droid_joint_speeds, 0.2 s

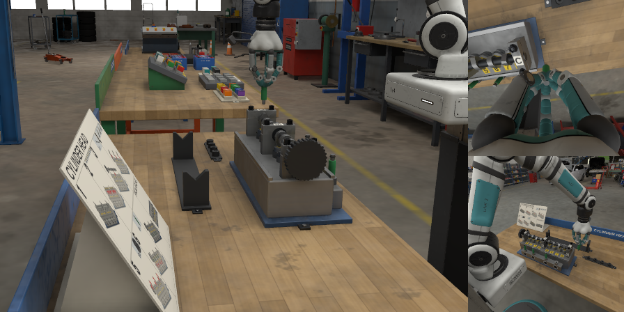R joints 36 19 109 0 51 118, 461 -292 248, 0 -1 -100, -90 -44 0, 5, tips 0 -8 147, 9 -3 147, 6 9 147, -7 9 146, -10 -2 148. Torso joints 733. Base. Camera 825 1316 466, -16 -95 -26, -99 17 1

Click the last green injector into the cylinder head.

[-0.20, -0.56, 0.65, 0.00, -0.08, 0.20, 0.90, -0.005, 0.003, -0.003, 0.004, -0.004, 0.005, -0.001, -0.006, -0.006, 0.000, 0.000, 0.000, 0.000, 0.000, 0.000, 0.000, 0.000, 0.000, 0.00]
